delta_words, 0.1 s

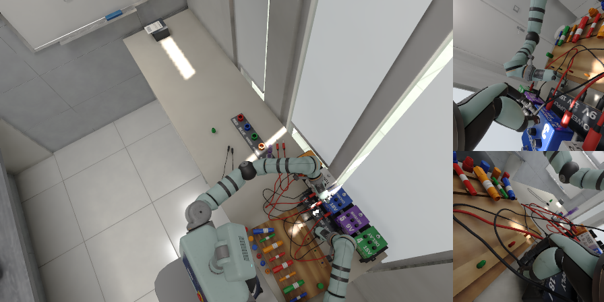R 316 1477 228, 0 100 0, -61 0 79, 6, tips 12 28 105, 18 46 106, 3 48 106. L 333 1332 370, 34 94 -6, -30 16 94, 6, tips 13 -28 105, 18 -45 105, 3 -48 105. Base. Camera 1509, -8 90 42, 100 8 0

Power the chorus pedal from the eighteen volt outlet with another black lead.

R right 5 down 1 away 1 ccw 1 close 6t502513496i499491497m501495498 L right 0 close 6t501487496i499508497m500504498 B500500500
